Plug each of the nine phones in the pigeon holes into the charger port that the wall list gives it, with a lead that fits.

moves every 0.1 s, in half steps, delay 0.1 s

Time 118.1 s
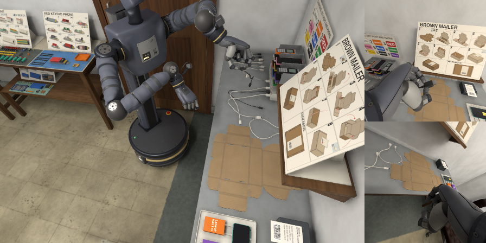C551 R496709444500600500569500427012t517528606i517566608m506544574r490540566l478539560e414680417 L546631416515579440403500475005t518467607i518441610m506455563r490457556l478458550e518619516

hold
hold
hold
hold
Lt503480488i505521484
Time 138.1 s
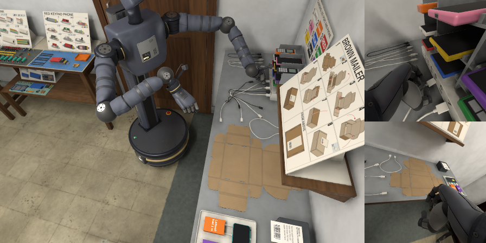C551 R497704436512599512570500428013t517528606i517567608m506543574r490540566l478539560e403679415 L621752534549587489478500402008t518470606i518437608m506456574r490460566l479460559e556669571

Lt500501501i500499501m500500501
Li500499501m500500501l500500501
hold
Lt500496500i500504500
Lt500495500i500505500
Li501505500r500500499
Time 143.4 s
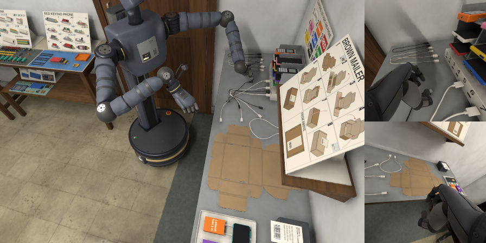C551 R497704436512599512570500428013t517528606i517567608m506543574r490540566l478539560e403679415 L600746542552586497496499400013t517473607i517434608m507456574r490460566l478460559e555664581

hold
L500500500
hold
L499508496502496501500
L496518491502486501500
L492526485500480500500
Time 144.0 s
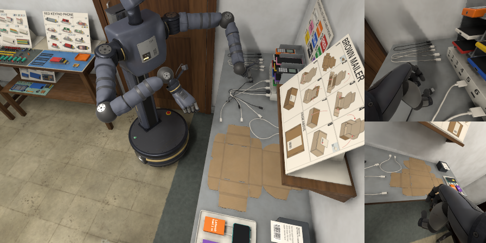C551 R497704437512599512570500428013t517528606i517567608m506543574r490540566l478539560e403679415 L600748542552586499498500400013t517473607i517434608m507456574r490460566l478460559e555666579

L492530485500480500500
L493532489500484500500
L497534495500490500500
L498526500
L500512500
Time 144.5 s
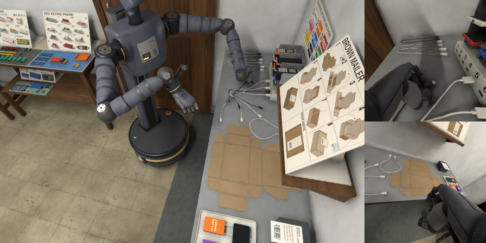C551 R497704436512599512570500428013t517528606i517567608m506543574r490540566l478539560e403679415 L598756539551586507513500401013t517473607i517434608m507456574r490460566l478460559e555672570

Lt499502500i500501500
Lt499499499i500504499m500500499r500500499l500500499
Lt500496499i501506498m500500497r500500497l500500497
Lt500493498i501508497l501500497
Lt500487496i502512495m500500497r500500497
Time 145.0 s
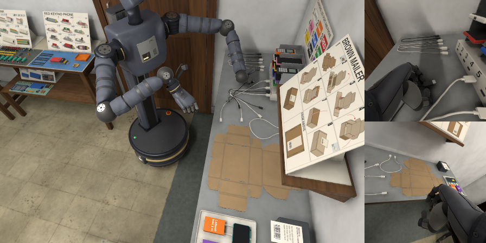C551 R497704437512599512570500428013t517528606i517567608m506543574r490540566l478539560e403679415 L598757539551586507513500401011t518472605i518437606m507456573r490460565l478460558e555672570

Lt501482492i503516492m500500497r500500497l501499498
Lm500500497l500500498
Lt500482492i503516492m500500497r500500497l500500498
Lt500482490m500500497r500500497l500500498
Lm500500497l500499498
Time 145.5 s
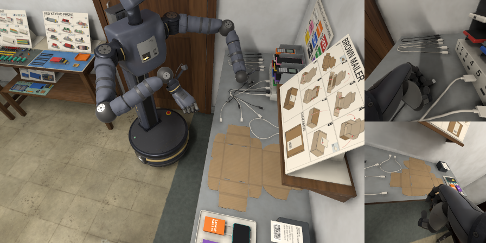C551 R497704436512598512570500428013t517528606i517567608m506543574r490540566l478539560e403679415 L598757539551586507513500401004t519467606i518441606m507456568r490460560l479460555e555672570

Li503517490m500500497r500499498l500499498
L503504503
L501488504m500499498r500499499l500499498
L501468504
L502454501t501485492i503514492m500499498r500499499
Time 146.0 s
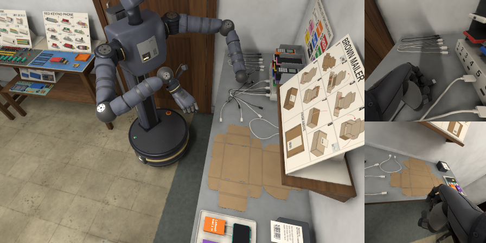C551 R497704436512599512570500428013t517528606i517567608m506543574r490540566l478539560e403679415 L598756539551586507513500401004t519467606i519441607m507456564r490459557l478459552e555672570

L500454500t500490494i502510494r500499498l500499499
L498470500t499493496i501507497
L500488498r499499499
Lr499498500
hold
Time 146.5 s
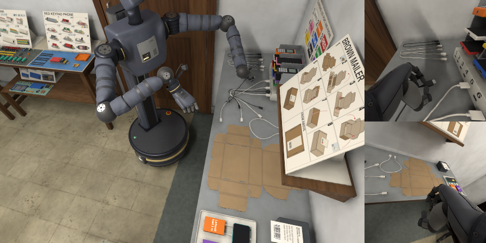C551 R497704437512599512570500428013t517528606i517567608m506543574r490540566l478539560e403679415 L598748539551586507513500401005t519467606i518441607m507455562r490458555l478457550e556667573

hold
L507482496504508501500
L518462488507518504500
L526460481510526508500
L530474479514530507500
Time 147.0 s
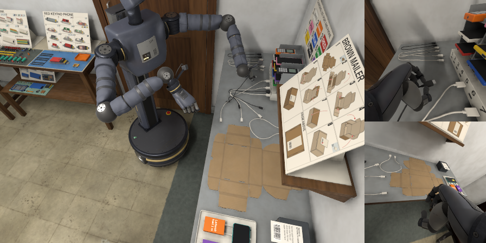C551 R497704437512599512570500428013t517528606i517567608m506543574r490540566l478539560e403679415 L600744538550586506507503400005t518467606i518440607m507455562r490456556l478457550e556666573

L534496478515532505500
L534518478515532505500
L542536480511526504500t501492496i502508496m500500501l500501501
L551548480507518503500t501490494i502510494
L552546484504508501500t501488493i502512493
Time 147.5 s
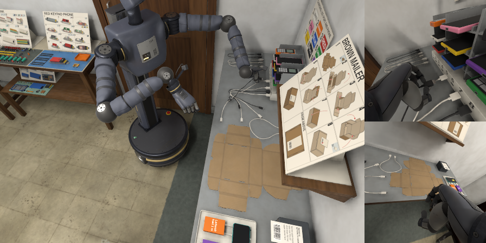C551 R497704437512599512570500428013t517528606i517567608m506543574r490540566l478539560e403679415 L609745532546588504479515403005t518467606i518441607m507455562r490456556l478458550e556666567

L547536489t501486492i503514492l501500500
L529518493500502498500t501484491i503515491
L510506498t501482489i504517489
Lt500483491i503516492
Lt500488494i502512495m500500499r500500499
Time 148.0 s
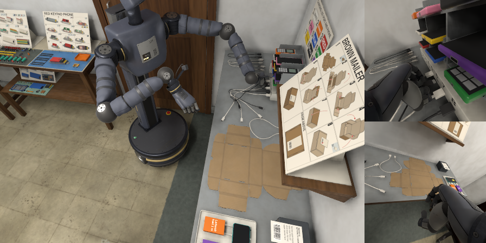C551 R497704436512599512570500428013t517528606i517567608m506543574r490540566l478539560e403679415 L619753529546589504475517405005t519467606i519441607m507455563r490456556l478458551e554672559

Lt500491495i502509496
Lt500490495i501510495
hold
hold
hold
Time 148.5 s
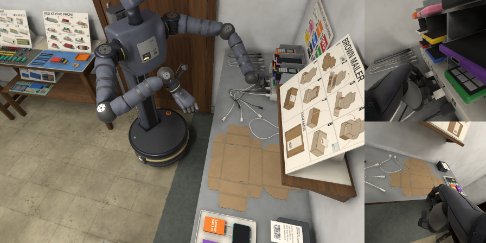C551 R497704437512599512570500428013t517528606i517567608m506543574r490540566l478539560e403679415 L619753529547588503475517405005t519467607i518441608m507455562r490456555l478458551e554672560

hold
hold
hold
hold
hold
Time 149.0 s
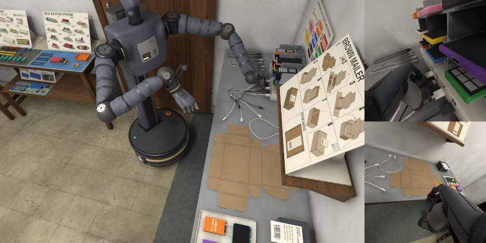C551 R497704437512599512570500428013t517528606i517567608m506543574r490540566l478539560e403679415 L619753529547588503475517405005t519467607i518441608m507455562r490456555l478458551e554672560

hold
hold
hold
hold
hold
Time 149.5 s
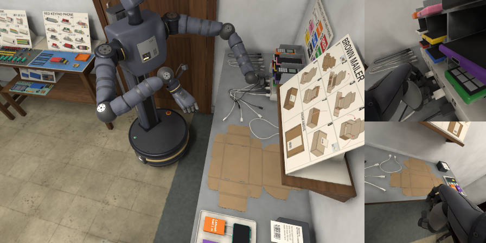C551 R497704437512599512570500428013t517528606i517567608m506543574r490540566l478539560e403679415 L619753529547588503475517405005t519467607i518441608m507455562r490456555l478458551e554672560

L504500501496502499500
L508498500491504498500
L510498500
L508500500
L508500498
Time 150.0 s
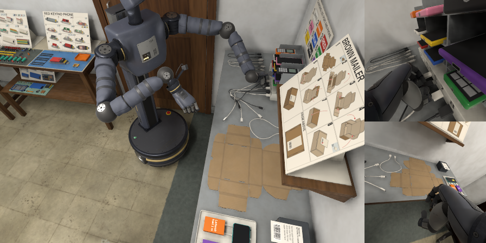C551 R497704437512599512570500428013t517528606i517567608m506543574r490540566l478539560e403679415 L620752529547588499473513405005t518467607i518441608m507455562r490456555l478458551e555672561

L507500496t500489494m500500501
L509500496t501487493i502513493
L510502498t502485492i503514492
Lt502483491i503516491
L508502498t503481489i504518489
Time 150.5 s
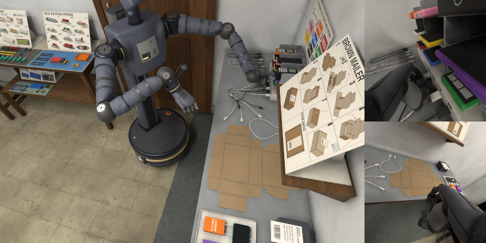C551 R497704437512598512570500428013t517528606i517567608m506543574r490540566l478539560e403679415 L621752528547588499473513405005t517467607i518441608m507455563r490456555l478458551e554672560

Lt503480488i504519488
hold
hold
L508504498494500501500
L510504498488500503500
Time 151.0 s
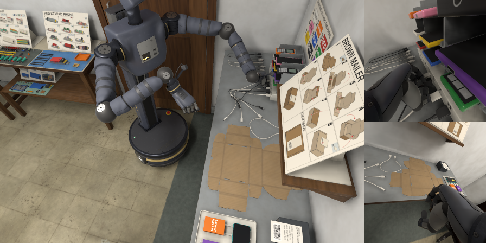C551 R497704437512598512570500428013t517528606i517567608m506543574r490540566l478539560e403679415 L622752528547588499473513405004t516467606i518441608m507455563r490456555l478458551e554672560

L512504497498500500500
L511504495518500496500
L511506495514500497500
L513506495488500503500
hold
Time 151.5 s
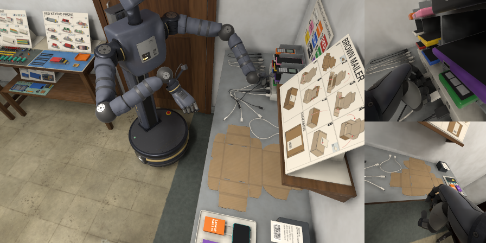C551 R497704436512598512570500428013t517528606i517567608m506543574r490540566l478539560e403679415 L622753528548588501474515405004t516466606i518440608m507455563r490456555l478458551e554673558

L512504497500502500500
L511504495508500498500
L511504495506500499500
hold
hold
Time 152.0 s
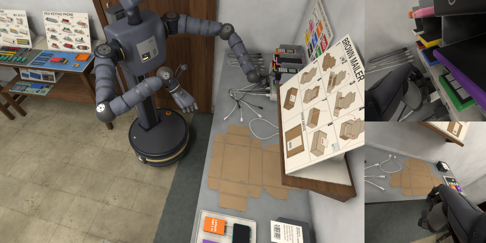C551 R497704437512598512570500428013t517528606i517567608m506543574r490540566l478539560e403679415 L622752528548588499473513404004t516466606i518440608m507455563r490456555l478458551e554673559

hold
L508504498t503487493i503514492
L506504499t501497499i501504499
L504504499t500501500i500499500
L502504501t499503500i499498500
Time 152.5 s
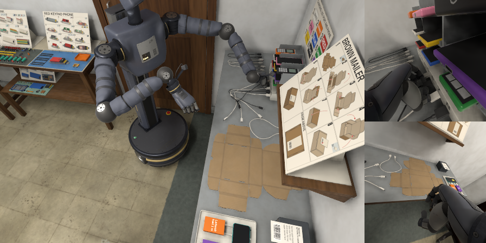C551 R497704437512598512570500428013t517528606i517567608m506543574r490540566l478539560e403679415 L622753528548588499473513405005t516467606i518440609m507455563r490456555l478458551e554673560

Lt500504501i499497500
Lt500504501
L496504499494496501500i500498500
L490506500487494505500t501504501
L486506501483494506500
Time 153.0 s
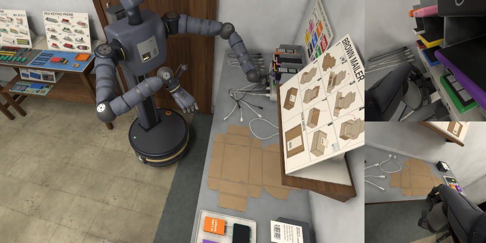C551 R497704436512599512570500428013t517528606i517567608m506543574r490540566l478539560e403679415 L622753528547588497475510404009t516470606i518437608m507455563r490456555l478458551e554672561

L486504503482494504500
L490502502
L496500501496498501500
Lt500498500i500499500m500501503r500502502l500501502
Lm500502507r500501504l500501503
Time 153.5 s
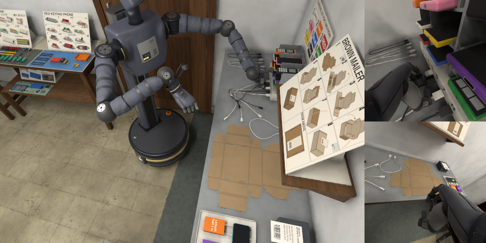C551 R497704437512599512570500428013t517528606i517567608m506543574r490540566l478539560e403679415 L619753528545589489478500402012t517472607i518436609m507455563r490457555l478458551e555671566

Lt501496500i501505499m500501511r500503510l501503509
L500496500t501495500
L500492500i501506500l501501505e501490496
Li500505500
L500500500502500500500t500498500i500505500
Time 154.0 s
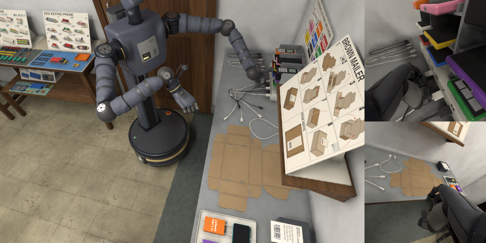C551 R497704437512599512570500428013t517528606i517567608m506543574r490540566l478539560e403679415 L619752528545589489478499402004t517467607i519441608m507456574r490460566l479461559e555670566

Lt500499498i500504498
L502504500t501491494i502510493m500500497r500499498l500499498
L504504499t502483489i504516488r500500497l501500497
L506502499t502481489i504517488m500500497l501500497
L510500498t503480488i505520487m500500497r500500497l501500497
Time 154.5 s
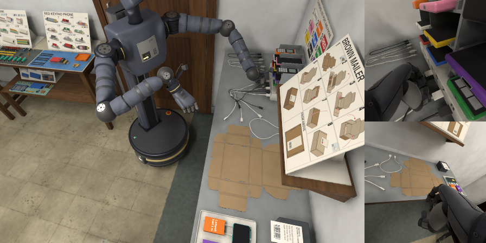C551 R497704437512599512570500428013t517528606i517567608m506543574r490540566l478539560e403679415 L619753528545589490478501402003t517467607i518442608m507456572r490460564l479461557e555670565

L514500497m500500497r500500497
L518498496m500500497l500500498
L519498495t503479487m500500497r500499497l500500498
L521498495
L518502496i505521486m500500497r500499497l500499498
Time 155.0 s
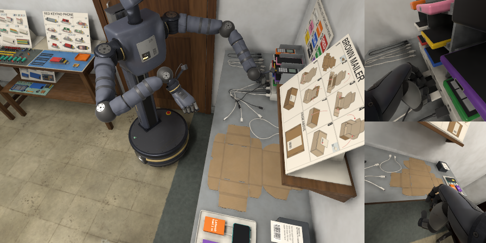C551 R497704437512598512570500428013t517528606i517567608m506543574r490540566l478539560e403679415 L621753528545589491478501402003t516467607i518442609m507456567r490459559l479461554e555671563

L518502496
Lm500500497r500499498l500499498
hold
hold
R481496480502508500500 Lt503485492i503516491m500499499l500499500
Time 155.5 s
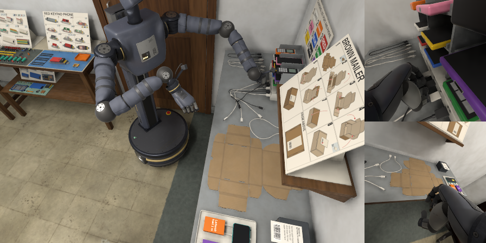C551 R497704437513598512570500428013t517528606i517567608m506543574r490540566l478539560e403679415 L621753528545589491479501402003t515467607i518442609m507456563r490458557l478459551e555671563

R455490459503518497500 Lt501495498i501505498m500500501l500500501
R436486445503524495500 L511502495t500501500i500499500
R426486437503526497500 L503502497t501503500i499498499l500501500
R421484434505528497500 L496504501t501505502i500497500
R419480437505530495500 L490500502t501506502i499495500r500500501
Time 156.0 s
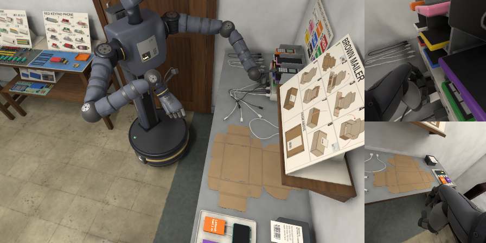C551 R482701424518598512555500417013t517528606i517567608m506543574r490540566l478539560e388677413 L622753528545589490478501402005t514468606i518440609m507456564r490458557l478460552e555671563

R417480437503530495500 L484482504t502506500i500494499m500501505r500502503l500500503
R417480437501530496500 L481460505t502503499m500500506r500501506l501501503
R417480437503530495500 L463444509500506502500t502499499i500499499m499500506r500501504l500499504
R417480437503530493500 L442440514500514502500i500501500m499500505r500500503l501501504
R417482437501530494500 L421460521500522502500t501498500m500500504r500500502l501501504
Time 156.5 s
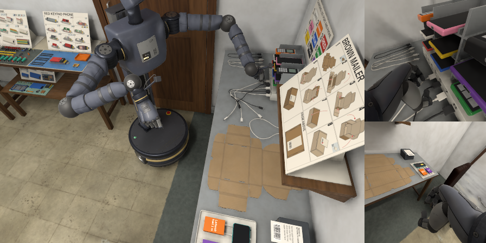C551 R460695407526596509529500404013t517528606i517567608m506543574r490540566l478539560e364671417 L615744529544589489475501403013t517473607i518434608m506456571r490460562l478460555e556665570

R417482437501528496500 L407484524501528504500r500500502
R419480437501528496500 L401496525501530504500r500500502l500500502
R422482440501528494500 L399500524501532504500r500500502
R435484450499524494500 L399498524501532504500r500500502
R450488462499518496500 L399498524501530504500
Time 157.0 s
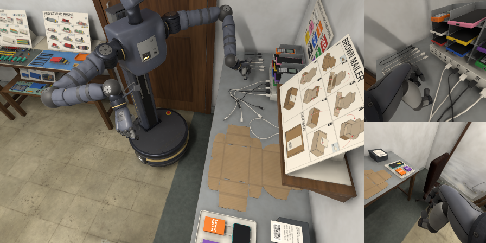C551 R438690390533594501504500400013t517528606i517567608m506543574r490540566l478539560e344664427 L589740535538590479450500413011t518471607i518435608m507456574r490460565l478461559e554660591

R475494479500510500500 L401500523503530503500
R492498494500504500500 L405500523503530503500
R502500500 L422500518500526502500
L442500514500518502500
L467500508500510502500
